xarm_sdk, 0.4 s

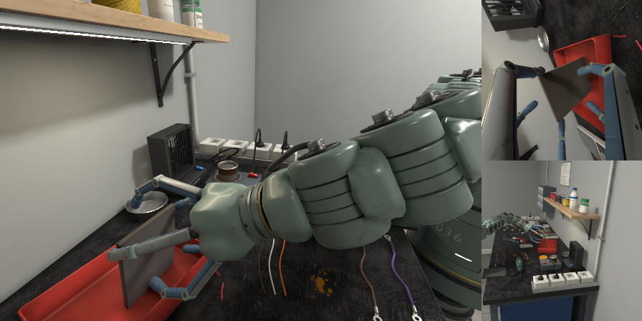R 809 -158 126, 50 -70 -52, 68 68 -26, 114, tips 0 -64 191, 59 -19 191, 36 50 191, -38 52 191, -58 -19 191. Camera 827 166 386, -42 -81 -40, -89 46 -1
arm.set_servo_cartesian([809.4, -157.9, 125.9, -153.1, 54.5, 157.4])
arm.set_gripper_position(533)
arm.move_thumb(0.0, -63.8, 191.1)
arm.move_index(58.5, -19.0, 191.5)
arm.move_middle(36.3, 50.0, 191.3)
arm.move_ring(-37.9, 52.1, 191.1)
arm.move_little(-57.8, -18.8, 191.2)

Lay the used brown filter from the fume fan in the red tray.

arm.set_servo_cartesian([775.8, -110.3, 95.9, -160.2, 46.3, 152.0])
arm.set_gripper_position(522)
arm.move_thumb(0.0, -61.5, 191.4)
arm.move_index(58.1, -18.9, 191.4)
arm.move_middle(36.3, 50.3, 191.3)
arm.move_ring(-36.2, 50.5, 191.2)
arm.move_little(-57.3, -18.8, 191.2)
